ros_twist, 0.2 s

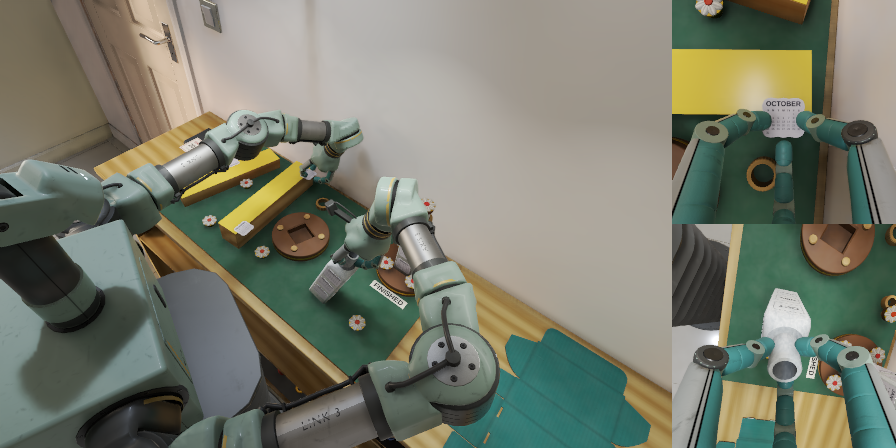R 473 25 239, -11 32 -94, 99 3 -11, 23, tips 0 -19 146, 17 11 146, -16 11 146. L 606 452 93, -20 46 -86, 61 75 26, 29, tips 0 22 147, 19 -11 146, -19 -11 147. Base. Camera 179 -366 898, 36 55 -75, 86 -50 4

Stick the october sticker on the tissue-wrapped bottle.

right_twist: {linear: {x: 0.052, y: -0.145, z: -0.065}, angular: {x: 0.68, y: 0.23, z: -0.01}}
right_gripper: {position: 0.008}
right_thumb: {thumb_x: 0.000, thumb_y: 0.000, thumb_z: 0.000}
right_index: {index_x: 0.006, index_y: 0.000, index_z: 0.005}
right_middle: {middle_x: 0.000, middle_y: 0.000, middle_z: 0.000}
left_twist: {linear: {x: -0.003, y: 0.001, z: -0.003}, angular: {x: 0.00, y: 0.00, z: 0.00}}
left_gripper: {position: 0.020}
left_thumb: {thumb_x: 0.000, thumb_y: -0.017, thumb_z: 0.000}
left_index: {index_x: -0.011, index_y: 0.006, index_z: 0.000}
left_middle: {middle_x: 0.012, middle_y: 0.006, middle_z: 0.000}
cmd_vel: {linear: {x: 0.000, y: 0.000}, angular: {z: 0.00}}
